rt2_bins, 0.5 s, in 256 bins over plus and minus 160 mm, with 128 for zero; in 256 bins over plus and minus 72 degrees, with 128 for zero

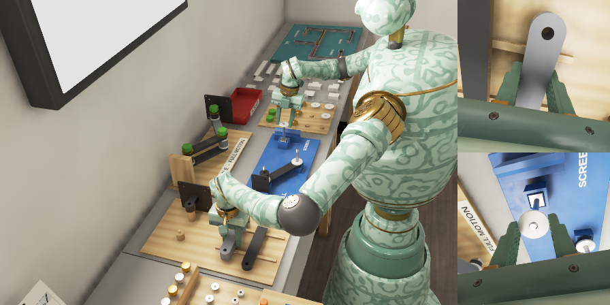R 427 -126 115, 11 13 -99, -99 -5 -12, 38. L 415 400 23, 0 0 -100, 100 6 -1, 32. Base. Camera -27 1202 1018, 38 -71 -59, -91 -41 -8

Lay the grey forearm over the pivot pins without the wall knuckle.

0 129 128 117 124 131 128 190 128 128 128 128 128 128 205 128 128 128
